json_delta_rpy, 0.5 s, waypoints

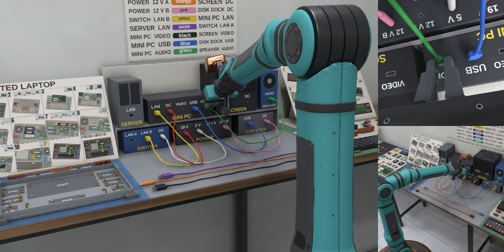R 787 -163 145, 83 -4 -56, 5 100 0, 10. Camera -426 499 415, 88 -42 -24, -44 -90 -4

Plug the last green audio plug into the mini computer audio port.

{"arm": {"position": {"x": 8.5, "y": 0.0, "z": 0.8}, "rotation": {"roll": 0.0, "pitch": -0.1, "yaw": 0.0}, "grip": 0.00}}
